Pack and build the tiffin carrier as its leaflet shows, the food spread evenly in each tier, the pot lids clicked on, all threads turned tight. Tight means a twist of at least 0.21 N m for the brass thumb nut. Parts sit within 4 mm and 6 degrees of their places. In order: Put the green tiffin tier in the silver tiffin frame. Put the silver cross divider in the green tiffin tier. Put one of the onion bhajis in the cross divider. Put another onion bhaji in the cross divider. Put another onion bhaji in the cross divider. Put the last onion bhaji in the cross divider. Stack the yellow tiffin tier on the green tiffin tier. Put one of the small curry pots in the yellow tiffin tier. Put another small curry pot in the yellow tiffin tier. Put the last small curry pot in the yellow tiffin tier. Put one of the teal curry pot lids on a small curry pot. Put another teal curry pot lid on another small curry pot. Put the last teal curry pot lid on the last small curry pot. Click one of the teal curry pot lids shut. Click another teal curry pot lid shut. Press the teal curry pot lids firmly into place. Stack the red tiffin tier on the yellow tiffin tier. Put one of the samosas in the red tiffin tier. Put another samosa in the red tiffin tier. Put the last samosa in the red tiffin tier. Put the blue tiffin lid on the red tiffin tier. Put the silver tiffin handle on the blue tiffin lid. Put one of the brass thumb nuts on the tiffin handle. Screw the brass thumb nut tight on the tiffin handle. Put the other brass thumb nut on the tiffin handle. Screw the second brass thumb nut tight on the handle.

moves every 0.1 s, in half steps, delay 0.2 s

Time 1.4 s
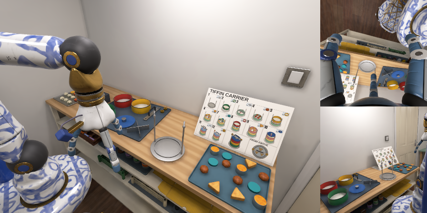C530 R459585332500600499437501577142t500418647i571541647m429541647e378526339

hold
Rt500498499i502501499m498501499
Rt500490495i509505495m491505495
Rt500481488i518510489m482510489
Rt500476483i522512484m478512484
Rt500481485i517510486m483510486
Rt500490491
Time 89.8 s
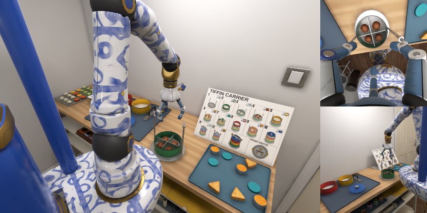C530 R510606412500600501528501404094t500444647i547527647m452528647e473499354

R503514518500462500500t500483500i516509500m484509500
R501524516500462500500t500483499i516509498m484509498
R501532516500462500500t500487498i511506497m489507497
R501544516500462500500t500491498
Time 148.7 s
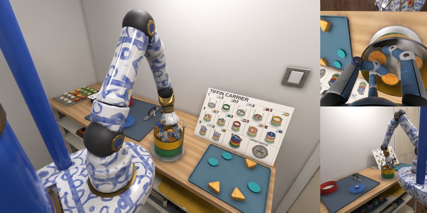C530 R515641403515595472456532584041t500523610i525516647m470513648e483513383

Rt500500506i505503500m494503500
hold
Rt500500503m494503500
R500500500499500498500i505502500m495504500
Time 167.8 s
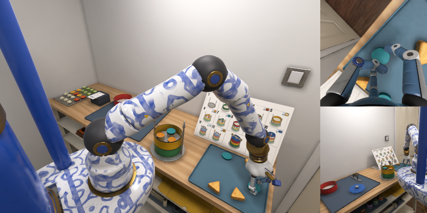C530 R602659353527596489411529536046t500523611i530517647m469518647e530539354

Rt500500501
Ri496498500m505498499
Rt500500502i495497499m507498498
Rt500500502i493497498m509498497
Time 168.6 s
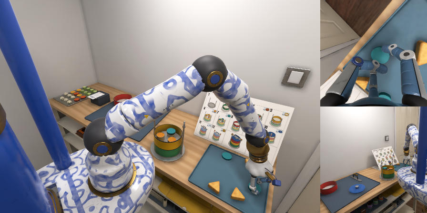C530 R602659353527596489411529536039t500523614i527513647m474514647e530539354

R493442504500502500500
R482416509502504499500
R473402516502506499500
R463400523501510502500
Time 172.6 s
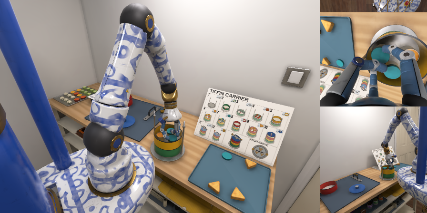C530 R516635403512596473457529585040t500523616i527514648m473515647e482510378

hold
Ri507504500m493504500
Ri506504500m494504500
Rt500500499i506503500
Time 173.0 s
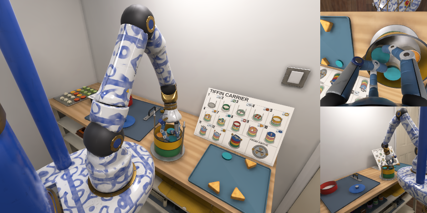C530 R516636403512596473457529585040t500523616i527514648m473515647e483510379

Ri506503500m494503500
Ri505503499m495503499
Ri503503499
Rt500500501m498501499
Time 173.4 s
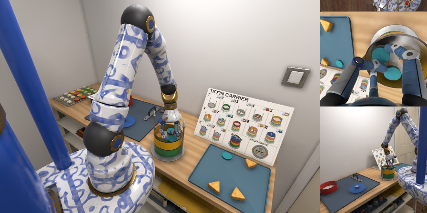C530 R516636403512596473457529585050t500523615i534518648m467519647e483510379

hold
Rt500500498
hold
hold
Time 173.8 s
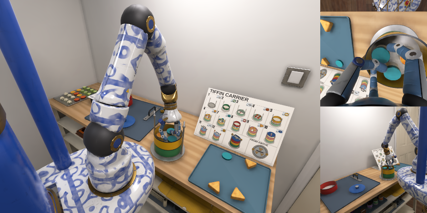C530 R516636403512596473457529585054t500523614i536521647m464521646e483510379

Rt500499499
R498496501t500499499
R497474503
R497446505t500500498
R503418503500502500500t500500497
R513402501500506500500t500501497
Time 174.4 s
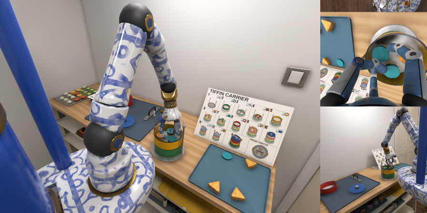C530 R516631404512596474457529585054t500522612i536521647m464521646e481508375

R530400498502514501500
R546406495502520501500
R563426495502528501500
R575448493502534501500t500500501
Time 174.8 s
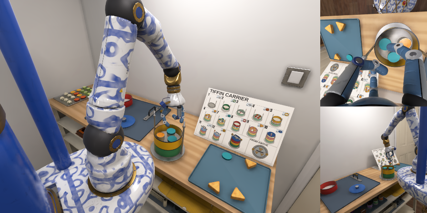C530 R521610403510596475464527589054t500523609i536521647m464521646e476503365

R581474491500536500500
R582492489500536500500t500500502
R578502490500534500500t500500502
R578508490502534499500t500500502
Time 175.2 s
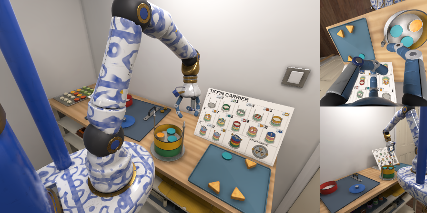C530 R535603402503596474484526595054t500523610i536521647m464521646e481504366

R581516491501536498500t500500503
R580524490499536498500t500500503
R579534492499534498500t500500503
R579544492498534499500t500500502
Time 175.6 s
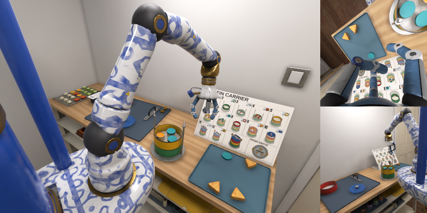C530 R553606399496597475512526596054t500523614i536521647m464521646e495513373

R578558490498534499500t500500499
R576570491498532499500t500500498
R571580492499530498500
R560588493499526498500t500500498
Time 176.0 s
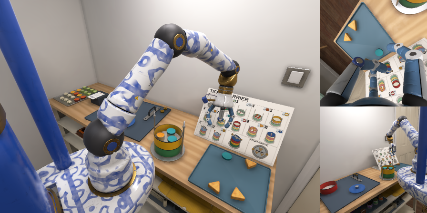C530 R570618397489596474535528589054t500523614i536521647m464521646e510526378

R550596494498522499500t500499499
R541602497498518499500
R530600498499512498500t500499499e534576515
R520594498501508498500t500500498
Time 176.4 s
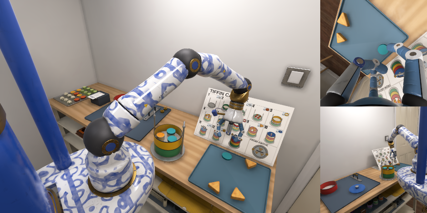C530 R579635396484595475549530582054t500523613i536521647m464521646e519540381

R510576499
R504556501t500501497
R500530500
Rt500500499
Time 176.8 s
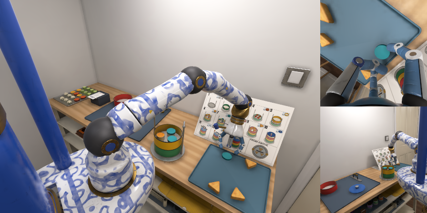C530 R583654395483596476553530580054t500522610i536521647m464521646e526556383

hold
Rt500500501
R501502502t500500502
R501514502500502500500
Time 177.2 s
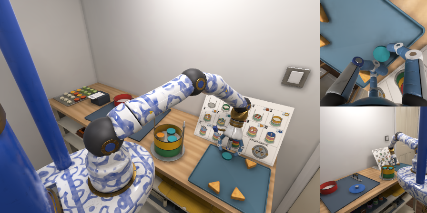C530 R583655395484596476553529580054t500523609i536521647m464521646e526556383

R502524499t500500502
R502520499t500500502
Rt500500503
Rt500500503
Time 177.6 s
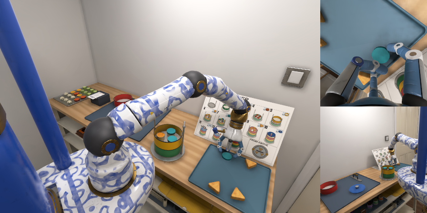C530 R583659395483596476554529579054t500523612i536521647m464521646e527559384

Rt500500503
Rt500500502i494496500m506497500
Rt500500499m506497501
Rt500500498
